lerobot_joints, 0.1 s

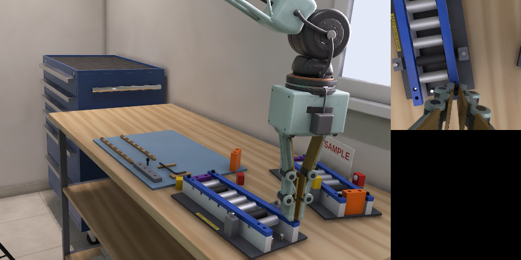R joints 27 77 41 0 62 81, 993 -487 79, 0 0 -100, 95 -30 0, 8. Torso joints 264. Base. Camera 421 -951 429, 55 79 -27, 83 -56 6
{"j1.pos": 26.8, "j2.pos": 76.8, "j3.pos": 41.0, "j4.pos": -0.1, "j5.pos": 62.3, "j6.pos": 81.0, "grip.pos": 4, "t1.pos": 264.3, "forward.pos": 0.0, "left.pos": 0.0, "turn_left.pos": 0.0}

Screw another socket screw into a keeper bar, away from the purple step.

{"j1.pos": 26.8, "j2.pos": 77.0, "j3.pos": 40.4, "j4.pos": -0.1, "j5.pos": 62.7, "j6.pos": 101.7, "grip.pos": 0, "t1.pos": 264.3, "forward.pos": 0.0, "left.pos": 0.1, "turn_left.pos": 0.0}
